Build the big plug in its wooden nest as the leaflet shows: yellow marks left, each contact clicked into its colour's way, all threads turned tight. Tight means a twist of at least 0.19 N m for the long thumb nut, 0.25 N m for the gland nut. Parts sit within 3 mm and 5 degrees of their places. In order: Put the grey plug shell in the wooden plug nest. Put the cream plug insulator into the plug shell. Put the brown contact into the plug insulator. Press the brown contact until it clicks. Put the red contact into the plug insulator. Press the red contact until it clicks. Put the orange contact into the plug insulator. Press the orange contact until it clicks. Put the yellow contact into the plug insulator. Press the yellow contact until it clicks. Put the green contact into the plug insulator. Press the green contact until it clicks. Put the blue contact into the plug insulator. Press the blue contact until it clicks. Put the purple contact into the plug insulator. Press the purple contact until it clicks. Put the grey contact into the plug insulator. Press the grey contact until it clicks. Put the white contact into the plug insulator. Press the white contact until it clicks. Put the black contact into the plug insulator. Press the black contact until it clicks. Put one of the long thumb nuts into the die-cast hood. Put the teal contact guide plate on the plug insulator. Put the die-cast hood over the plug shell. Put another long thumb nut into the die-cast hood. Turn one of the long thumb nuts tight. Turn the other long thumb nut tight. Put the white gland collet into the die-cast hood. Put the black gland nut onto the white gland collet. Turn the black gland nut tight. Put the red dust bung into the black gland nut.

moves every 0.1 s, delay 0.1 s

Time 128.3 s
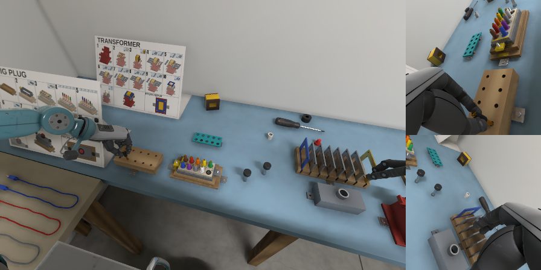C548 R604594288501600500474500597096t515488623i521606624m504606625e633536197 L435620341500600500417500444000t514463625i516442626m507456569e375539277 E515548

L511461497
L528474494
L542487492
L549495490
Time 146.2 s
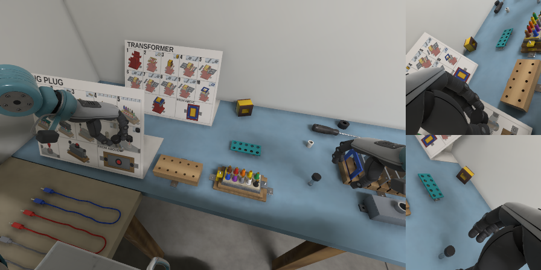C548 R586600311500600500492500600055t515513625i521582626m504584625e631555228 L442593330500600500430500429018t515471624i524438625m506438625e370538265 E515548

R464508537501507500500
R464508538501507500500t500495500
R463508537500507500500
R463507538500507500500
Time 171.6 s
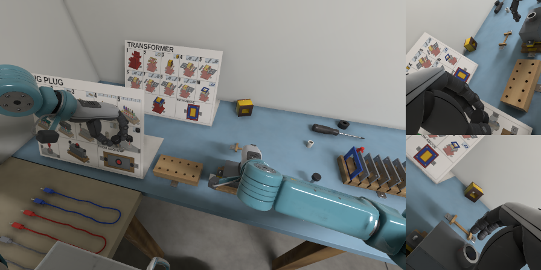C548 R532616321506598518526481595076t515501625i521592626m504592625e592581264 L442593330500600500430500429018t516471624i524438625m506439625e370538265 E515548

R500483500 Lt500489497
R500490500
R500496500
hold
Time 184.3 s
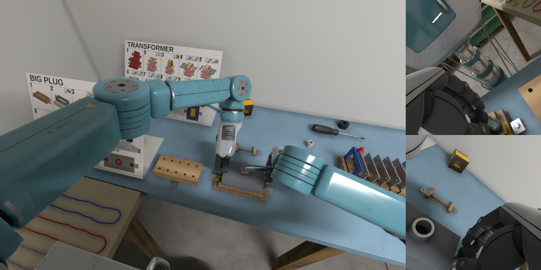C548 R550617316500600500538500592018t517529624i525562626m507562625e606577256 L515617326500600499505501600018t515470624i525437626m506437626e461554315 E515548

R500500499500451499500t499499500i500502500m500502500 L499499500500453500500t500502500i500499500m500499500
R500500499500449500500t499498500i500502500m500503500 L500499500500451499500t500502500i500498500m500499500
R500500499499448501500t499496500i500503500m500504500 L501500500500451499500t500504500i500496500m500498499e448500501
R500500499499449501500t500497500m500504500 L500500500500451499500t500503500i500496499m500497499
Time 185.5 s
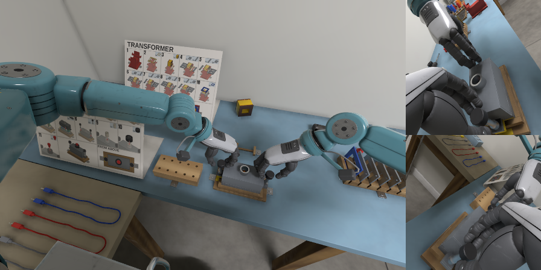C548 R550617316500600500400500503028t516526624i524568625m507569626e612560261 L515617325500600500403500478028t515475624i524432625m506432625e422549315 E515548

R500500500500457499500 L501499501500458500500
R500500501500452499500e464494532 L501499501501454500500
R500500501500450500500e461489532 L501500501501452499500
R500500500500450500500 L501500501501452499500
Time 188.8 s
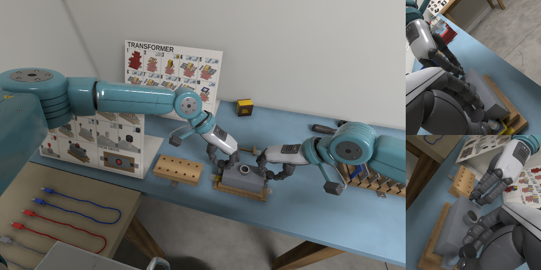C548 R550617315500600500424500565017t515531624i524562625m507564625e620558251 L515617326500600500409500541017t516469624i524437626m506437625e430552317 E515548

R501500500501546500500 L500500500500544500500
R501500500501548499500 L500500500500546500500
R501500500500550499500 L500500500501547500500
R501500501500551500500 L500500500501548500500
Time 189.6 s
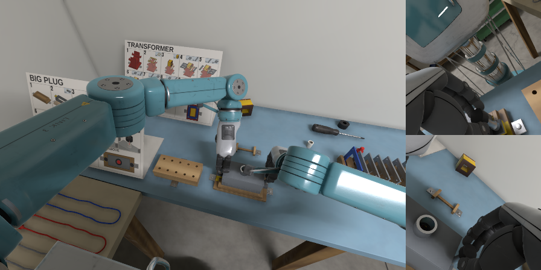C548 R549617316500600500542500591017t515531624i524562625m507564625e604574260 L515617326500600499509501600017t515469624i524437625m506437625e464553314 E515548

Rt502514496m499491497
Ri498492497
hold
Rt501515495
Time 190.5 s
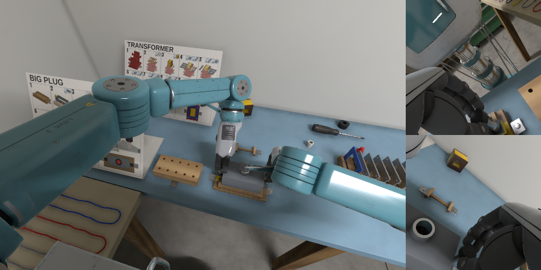C548 R550617316500600500544500590017t516530624i524562625m506563625e604574260 L515617326500600499510501599017t515470624i524438625m506437625e464553314 E515548

R501500500500477500500i500501500m500501500 L499501500500479500500t500501500i500499500m500499500
R500500500500459499500t500499500i500502500m500502500 L499501500501462500500t500501500i500498500m500498500e460502509
R500500499500451499500t499499500i500503500m500503500 L499501501500454500500t500502499i500498499m500498499
R500500499500449500500t499498500i500503500m500503500e529474481 L499500500500452499500t501503500i500497500m500498500e448500504
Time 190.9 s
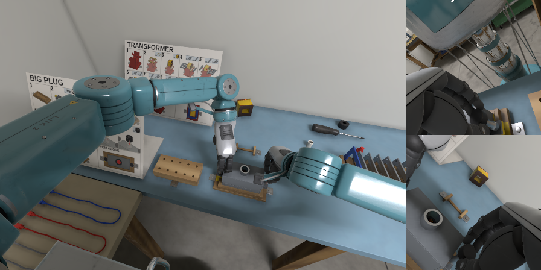C548 R550617316501600500497500600022t516528624i524565625m506565625e614569254 L515617326500600500465500594022t514471624i524435626m506434626e450554317 E515548

R500500500499449501500 L500500500500452499500i500496500m500498499
R500499500499450501500t500499500 L500499500500454499500i500497500m500498499
R500499500500454501500t500499500i500501500m500501500e508474503 L500500499499457499500t500501500i500499500e461492498
R501499501501458501500m500501500 L500499499499460499500m500499500
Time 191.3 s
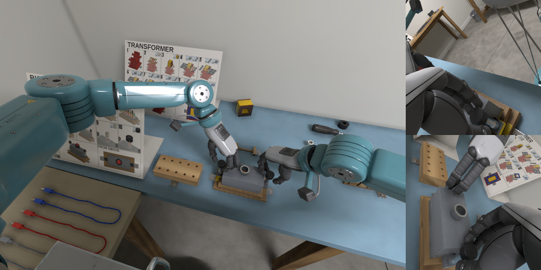C548 R550617315501600499432501574025t516527624i524567625m506567625e620558252 L515617326500600501414500551027t515474624i524432626m506432625e431552317 E515548

R501499502501461501500 L500499500500462499500
R500499501500463501500 L500500500500465500500
R499499501500464501500 L500500499499467500500
R499499501500465501500t500499500 L500500499499467499500e491496498
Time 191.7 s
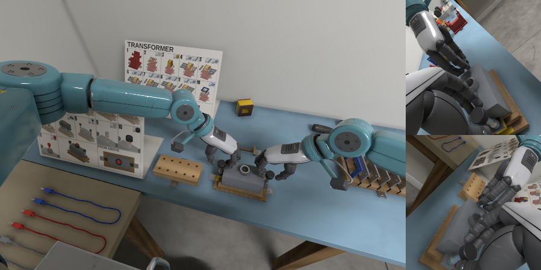C548 R550617316500600500404500527026t516526624i524568625m506568625e617556257 L514617326499600501400499501028t515474624i524432626m506431625e424546316 E515548

R500499500500465500500i500501500 L500500499500466499500
R500500500500464500500 L500500499500465500500
R500501500500460500500 L501499500500461500500
R500501501500454500500 L501499501500456500500
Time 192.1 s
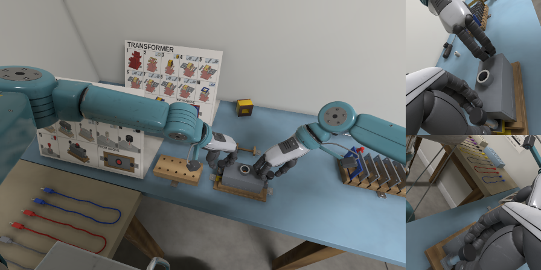C548 R550617316499600500404499473028t515526624i524568625m506568625e608558266 L514617325499600500413499451028t515474624i524432626m506431625e422551315 E515548

R500500501500451499500e461494532 L501500502501453499500
R499500500500450499500e460488530 L500500501501452500500
R500499500501450499500 L501500500501452500500
R500500501501450499500 L501500500501453500500e541517499
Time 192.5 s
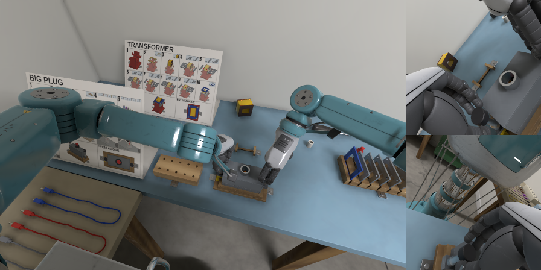C548 R550617316499600500446499416028t515525624i524569625m506568625e592555278 L515617325500600500464500407028t515474624i524432626m506431625e433561315 E515548

R500500501500465499500 L500500500500466500500
R500500500500485499500 L500500500500485501500
hold
hold
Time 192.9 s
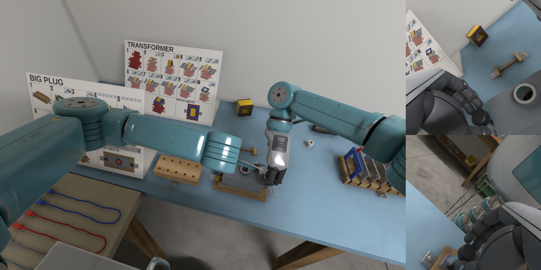C548 R550617316500600500476500403028t515525624i524569625m506568625e584554282 L515617326500600501494501400028t515474624i524432626m506431625e441564314 E515548

Ri500499500m501499500 Lt500499500i500502500m500501500
Rt500504500i500495500m501495500 Lt500496500i500506500m500505500
R500500500500501500500 L500500500500501500500
Ri500495500m500495500 Lt500496500i500506500m500505500
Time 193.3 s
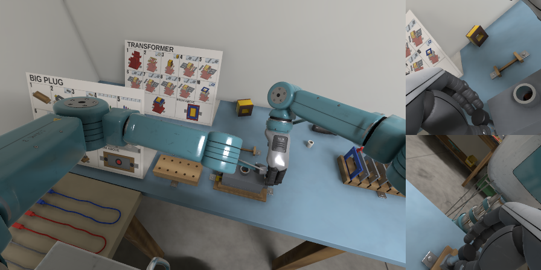C548 R550617316500600500475500403022t516528624i524565625m507564625e585554282 L515617326500600501494501400022t515472624i524436626m506435625e441564314 E515548

R500500500500501500500t500499500i500495500 L500500500500501500500t500501500i500501499m500505500
R500500500500504500500i500495500m499500500 L500500500500504500500m500505500
R500500500500521500500t500503499i499499499m500498499 L500501500500520500500t500499500i499503499m500500499
R500500500500540500500t501511498i499497499m500495498e530503486 L500501500499538500500t501491498i499506499m500501499e467485502
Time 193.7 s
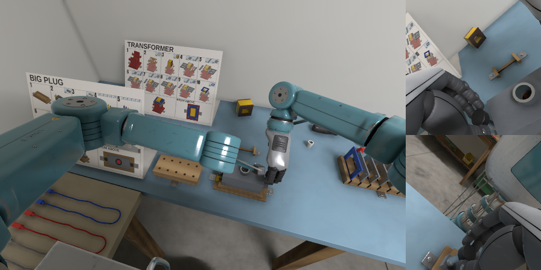C548 R550617316500600500462500407021t515527624i524562626m506563626e587555280 L515617326500600501481501402020t515473624i524437625m506438625e438563315 E515548

R501500500500548500500i499496498 L499500499499546500500t501486496i499508498m500503498
R501500500500550501500t501511498m499494498 L499500499500548500500t501485496i499509498m500505498
R501500500500550501500t501512497i499493498m499493497e542502471 L499500500500548500500t501485496i498510498m500506498e472477500
R501500500500549500500t502513496m499492497 L499500500499547500500t501484495i498511497m499507497
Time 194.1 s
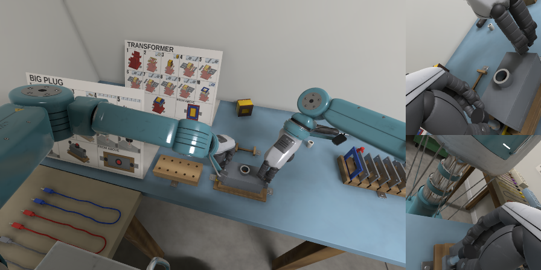C548 R550617316500600500410500456018t515530624i524562625m506563625e604556270 L515617326499600501422500437017t515470624i525437626m507438625e424554315 E515548

R500500500500543500500t502515495i498492497m500491496 L499500500499541500500t501483495i498512496e493473503
R500500500501537501500 L499500500499535499500t501484495m499508497e501473504
R500500499501534501500 L499500500499532500500
R500499499500533500500 L499500501500531500500
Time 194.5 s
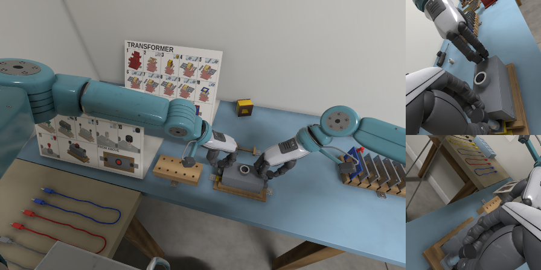C548 R550617316500600500401500513017t515530624i524562625m506563625e615555260 L515617326500600500401500487016t515469624i525438626m506438625e423544316 E515548

R501500499500532500500 L499500501500530500500e507508501
R501500500501532500500 L499499501500531500500e507524499
R501500500500534499500 L499499500500533501500
R501500499500537500500e506504490 L499500500499536501500
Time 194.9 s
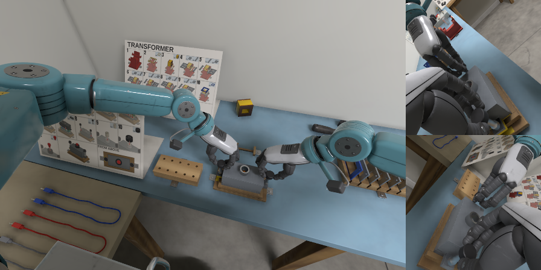C548 R550617316500600500418500558017t515530623i524562625m506563625e620552255 L515617326501600501405500532016t515469624i525437626m506438625e427550316 E515548

R501500499500539500500 L499500500499538500500
R500500499500542499500 L499500500500541500500
R500500500501545499500 L499500500500543501500
R500500500501548500500 L499500500500545501500
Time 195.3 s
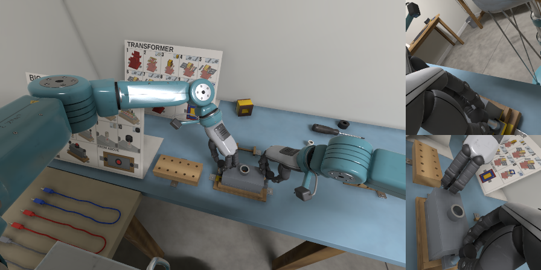C548 R550617315500600499466500594017t515531623i524562625m506563625e619559253 L515617326501600500440501580016t515469624i525437626m506438625e441554317 E515548

R500499500501550500500 L499499500500547501500e551498497
R500499500500551499500 L499499500500548501500e554492495
R500499500500546499500 L499499500500544501500
R500499500500528499500 L499499500500526501500
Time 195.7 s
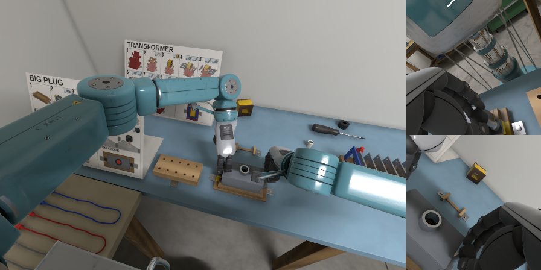C548 R549617316499600500536501593017t515530623i524562625m507563625e607569261 L515617326501600499503501600016t514469624i525438626m505438625e462553315 E515548

Rt502512497i499493498 L499499500501509500500
Rt502509498i499494499m499493498
R500499500500500499500t502511497i499493498m499492497
Rt501510497i499494498m499493497
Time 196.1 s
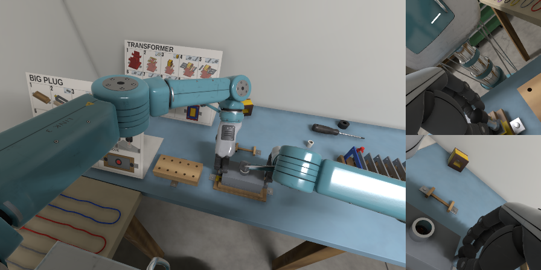C548 R549617316500600500544500590018t516530624i524562625m506562625e605570262 L515617326500600499511500599016t514469624i525438626m505438625e464553314 E515548

Rm500494497
L500500500500500500500
hold
hold
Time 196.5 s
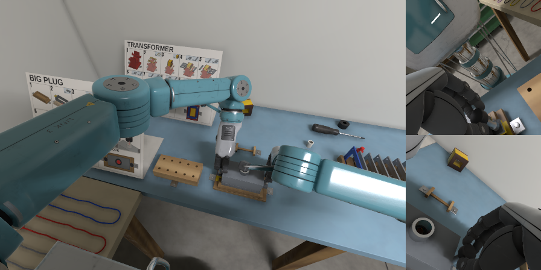C548 R550617316500600500544500590017t516530624i524562625m506562625e605570262 L515617326500600499512501599016t514469624i525438626m505438625e465553314 E515548

hold
L500500500500500500500
hold
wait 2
R500499499500499500500t500509498i499495499m500495498 L499499500500498500500t502486496m500507497
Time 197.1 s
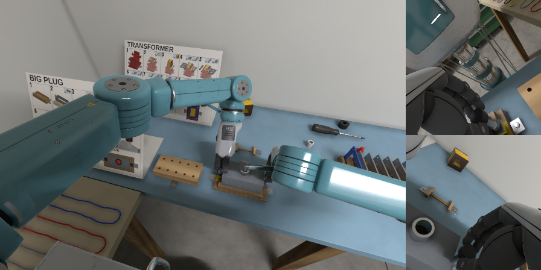C548 R550617316500600500544500590017t516530624i524562625m506562625e605570262 L515617326500600499512501599016t514469624i525438626m505438625e465553314 E515548

R500499499500495500500t500504499i499498499m500498499 L499499500500494500500t501493499i499505499m500503499
R500500500500478500500t500499500i500500499m500501500 L499499500501478500500t500501500i500499500m500499500
R500500500500460500500i500501500 L499500500501462500500
R500500499500452500500t500498500i500502500m500502500e532477477 L499500500500454500500t501501500i500498500m500499500e450502507
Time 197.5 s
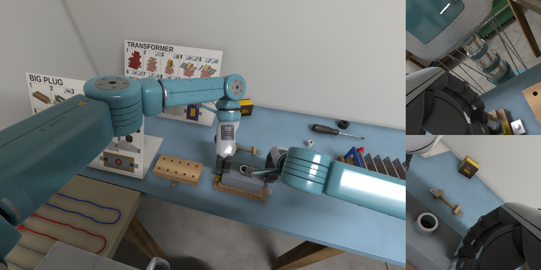C548 R550617316500600500515500599020t516528624i525564625m506563625e612567258 L515617326500600500482500598020t513471624i525437626m505436625e455554316 E515548

R500500499500450500500t500498500i500502500m500502500 L500500500499452500500t501502500i500498500m500499500
R500500499499449500500i500502500m500502500 L500500500500451499500t501504500i500496500m500497500
R500500500499450501500e513471496 L500500500500452499500t500503499m500497499e451495499
R501499501500455501500m500501500 L500499499499456499500t500501500
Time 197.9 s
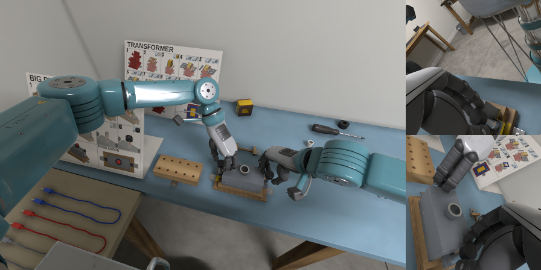C548 R550617315501600499444501583025t516527624i525566625m506566625e620556253 L515617326499600501423499564026t514474624i525433626m505433625e435553317 E515548

R501499501501461501500m500500499 L500499499499461499500i499498500m500499500
R501500501500463500500i500501500m500501500 L500499499500465499500t500500501
R500500501500464500500t499500500m500502500 L500499499500466499500
R499499500500465501500 L500500499500467500500t501501500m501500500
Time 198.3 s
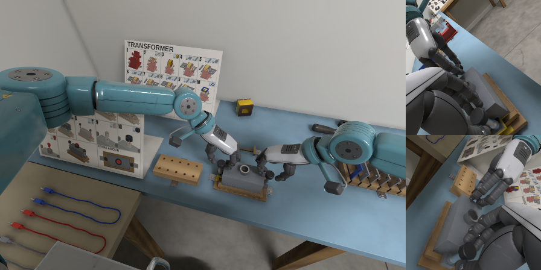C548 R550617316501600500409501541026t516526624i525567625m506567625e619551257 L515617326500600501401500514027t514474624i524431626m506432625e424548316 E515548

R499500499500465501500t499499500i499501500 L500500499499467500500
R500500499500464500500 L500500499499467500500
R500500500500464500500e479503522 L500500500500466499500
R499500501500461500500 L500500500501462500500
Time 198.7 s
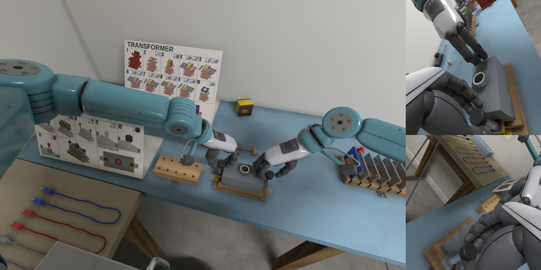C548 R550617316499600500401499490027t515526624i524568625m506568625e612554264 L514617325500600500406500467028t515475624i524431626m506432625e422548315 E515548

R500500501500455499500 L501500501501456500500
R500500500500451499500 L502499501500453499500
R500500500500450499500e458494529 L501499501500452499500
R499500500500450499500 L500500500501452500500
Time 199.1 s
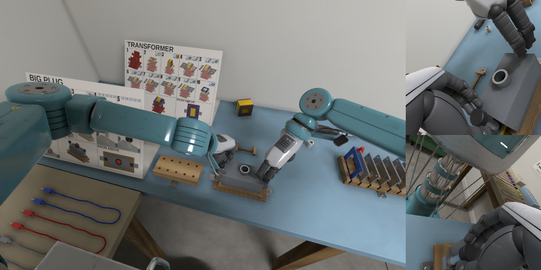C548 R550617316499600500430499428027t515526624i524568625m506568625e596555276 L515617325500600500447500415028t515475624i524431626m506432625e429558315 E515548

R500500501501450499500e459490523 L500500500501452501500
R500501500500462499500 L500500500500464501500
R501500501500482499500 L500500500500483501500
R500500500 L500501500
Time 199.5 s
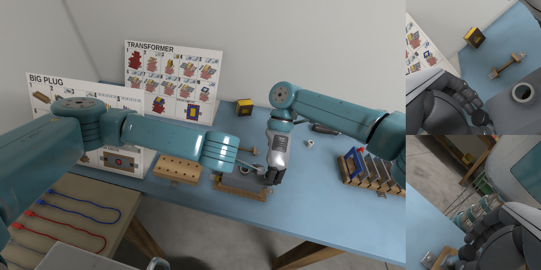C548 R550617316499600499476499403027t515526624i524568625m506568625e584552282 L515617326500600500494500400028t515475624i524431626m506432625e441564314 E515548

hold
L500501499500500500500
hold
Rt500502500i500498500m500497500 L500500500t500497500i500505499m500503500
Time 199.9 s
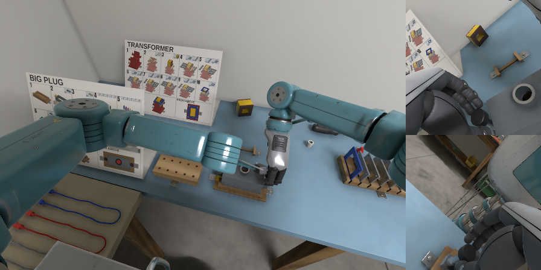C548 R550617316500600500476500403027t515526624i524568625m506568625e584552282 L515617325500600501494501400028t515475624i524431626m506432625e441565314 E515548

Rt500504500i500496500m500496500 Lt500495500i500507499m500505500
R500500500500501500500m500496500 L500500501500501500500
Rt500503500i500496500m500496500 L500500500t500496500i500502500m500505500
R500500500500501500500t500498500i500496500m500496500 L500500500500501500500t500501500i499499500m500505500
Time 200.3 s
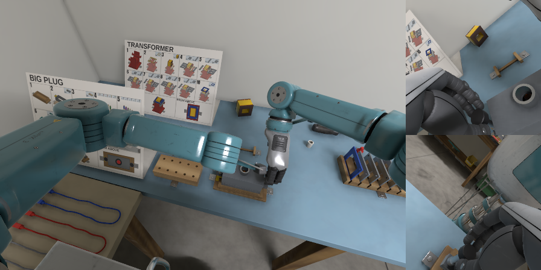C548 R550617316500600500475500403021t516528624i524564625m506564625e584552282 L515617326500600501494501400020t515472624i524436625m506436625e441564314 E515548

R500500500500501500500t500499500i500501500m501500500 L500500500500501500500t500496499i499502499m500502499
R500500500500506500500t500506499i500498499m500498499 L500500500500506500500t501490497i499506498m500504497
R501501500500523500500t501514497i499495498m500495497 L500501499500522500500i499505499m500503498
R501501500500540500500t501518495i499492498m499492497 L500500500500538500500t500488497i499505499m500505498e467483503
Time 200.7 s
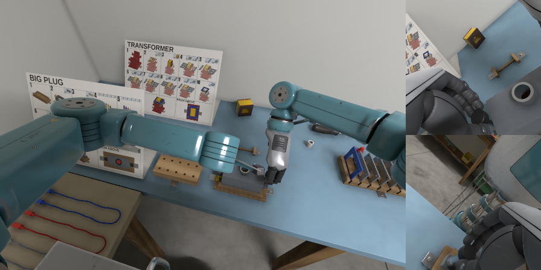C548 R550617316500600500461500408019t515529624i524563625m506563625e587553281 L515617326500600501479501402018t516470624i524437625m507437625e437563314 E515548

R501500499500549500500t502516495m500492497e541503479 L500500500500546500500i499506499
R500500499500550500500t503516495i499492498m500491497 L500500500499548500500t500487496i499507498m499506498
R500500500500550501500 L499500500499548500500t500485496i499508498m499507498
R501500500501549501500e539498469 L499501500500546500500t501484495m499508497e483476501
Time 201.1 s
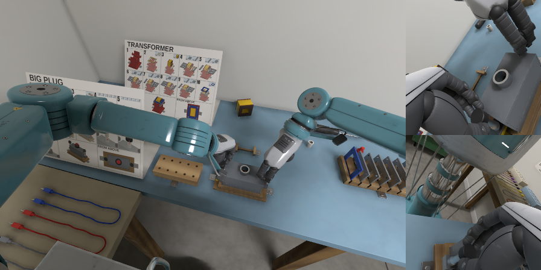C548 R550617316500600500410500457017t515530624i524562625m506563625e604554270 L515617325500600500421500438017t516470624i524437625m506437625e424554315 E515548

R501500499501544501500 L500500499500541500500i499509497
R500500499500538501500 L499500500499536500500e503472505
R500500500500535500500 L499501501499533500500
R501500500500534500500 L500500501500532500500
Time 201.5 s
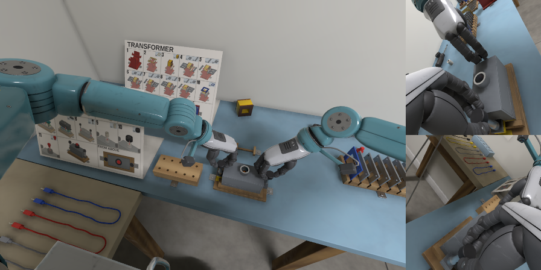C548 R550617316500600500401500515017t515531624i524563625m507563625e615552260 L515617325500600500401500489017t516469624i524437625m506437625e423544316 E515548

R501500500500533500500e513487487 L500500501500532500500e507513501
R501500500500533500500 L500500501500532500500e507528498
R500501499500534500500e508499489 L499500500500533500500
R499501499500535500500e506520486 L500500500500534500500
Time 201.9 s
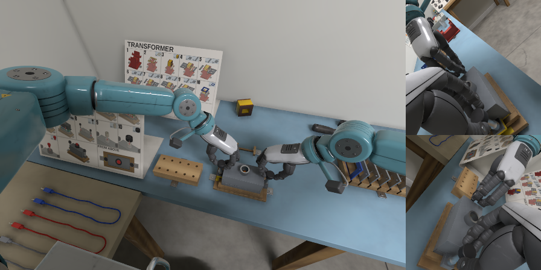C548 R550617316500600500420500560017t515531624i524563625m507563625e620548256 L515617326501600500406501535017t516469624i524437625m506437625e427551316 E515548

R500501499500538500500e501534486 L500500500500537500500
R500500499500544500500 L500500500500542500500
R500500500500549500500 L500500500500546500500
R500500500501551500500 L500500500501548500500t499485495
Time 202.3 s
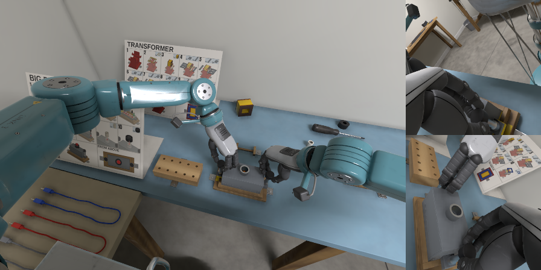C548 R550617316500600500470500595017t515531624i524563625m507563625e618561253 L515617326501600499443501582017t516469624i524437625m506437625e442555317 E515548

R500500500501551500500 L500500500501548500500e554495498
R500500500500551500500e467521525 L500500500501548501500
R500500500500542500500e470513524 L500500500501539501500
R500500500500522499500 L500499500500521501500
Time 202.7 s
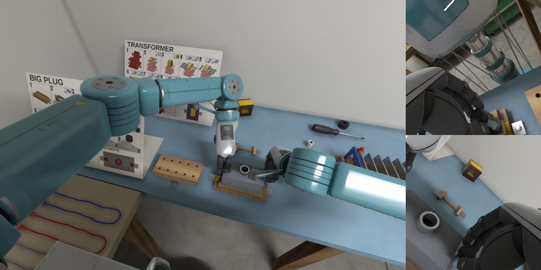C548 R550617316500600500539500592017t516530624i524563625m507563625e607569261 L515617326501600499505501600017t515469624i524437625m506438625e463553315 E515548

hold
Lt501487496i498507498m501507497
L500500501501500500500t500490498i499505499m501505498
hold
Ri498491497 Lt500490497
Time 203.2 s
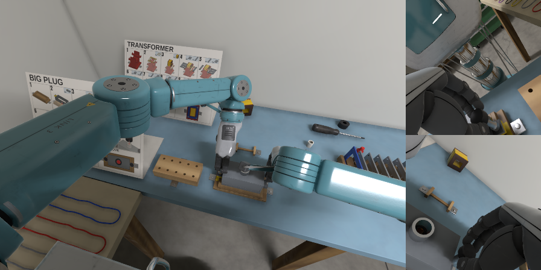C548 R550617316501600500544499590017t516530624i524563625m507562625e605570262 L515617326500600499511501599018t515470624i524437625m507437625e465553314 E515548

Li499506498
Rt501513497i498493498m500494498 Lt500492497i499505498m500505498
Rt501505499i499497499m500498499 L499500500500499500500t500497499i500502499m500502499
R500500500500496500500t500499500i500501500m500501500 L499500500500496500500t500500501i500499500m500499500
R500500500500480500500i500501500m500501500 L499500500500481500500t500501500i500498500e481498505
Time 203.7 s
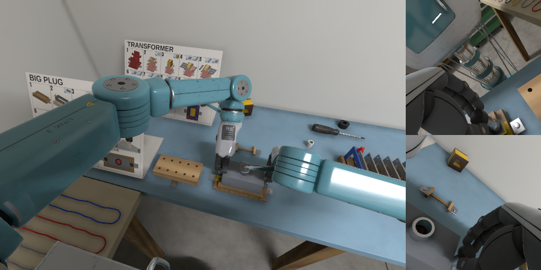C548 R550617316501600500543500590018t516530624i524563625m507563625e606569262 L515617326500600499510501600019t514471624i524437625m507437625e464553315 E515548

R500500500500462500500t500499500i500502500m500502500 L499500500500464500500t500501500i500498500m500498500
R500500499499452500500t500498500i500502500m500502500 L499500500500454500500t500502500i500497500m500498500
R500500499499449500500t500498500i500503500m500503500 L500500500500452500500t500503500i500497500m500497500e446501504
R500500500500449501500 L500500500500452499500
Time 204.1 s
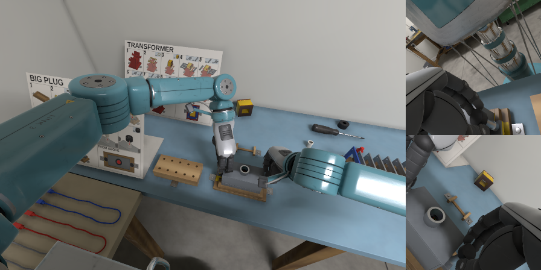C548 R550617316501600499489501599023t516528624i524566625m507566625e617562254 L515617326500600500458500591023t514472624i524434625m507434625e445553318 E515548

R500500500500450501500e514470495 L500500500500452499500e452494499
R501500500500455501500m500501500 L500499499499456499500t501501500i500499500
R501499501500460501500m500501500 L500499499499462499500
R501499501500463501500t499500500 L500500499500465499500e479483499
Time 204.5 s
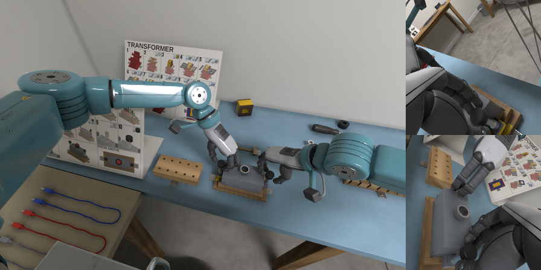C548 R550618315501600500428501569026t516526624i524567625m507567625e621552254 L515617326500600500411500546027t515475624i524432625m507432625e429550317 E515548

R500499502500465500500 L500500500500467500500
R499500501500467500500t499499500i500501500 L500500500500468500500
R499500500500467501500 L500500499499469500500e492491499
R500500499500467500500 L500499498499469499500
